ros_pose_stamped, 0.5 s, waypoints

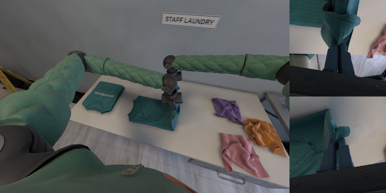R 742 -41 1036, 1 -36 -93, 5 -93 36, 6. L 548 -54 1037, 1 -36 -93, 5 -93 36, 4. Base. Head 16 49. Camera 142 23 1588, 62 18 -76, 28 -96 0
right_pose: {position: {x: 0.7415, y: -0.0405, z: 1.0357}, orientation: {x: 0.983, y: 0.024, z: 0.000, w: 0.184}}
right_gripper: {position: 0.0065}
left_pose: {position: {x: 0.5482, y: -0.0540, z: 1.0368}, orientation: {x: 0.983, y: 0.027, z: 0.002, w: 0.181}}
left_gripper: {position: 0.0035}
base: {forward: 0.0000, left: 0.0000, turn_left: 0.000}
head: {pan: 0.285, tilt: 0.858}

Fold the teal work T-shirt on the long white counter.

right_pose: {position: {x: 0.7397, y: 0.0012, z: 1.0362}, orientation: {x: 0.976, y: 0.024, z: -0.001, w: 0.216}}
right_gripper: {position: 0.0071}
left_pose: {position: {x: 0.5461, y: -0.0128, z: 1.0387}, orientation: {x: 0.976, y: 0.028, z: 0.001, w: 0.216}}
left_gripper: {position: 0.0013}
base: {forward: 0.0001, left: 0.0004, turn_left: 0.000}
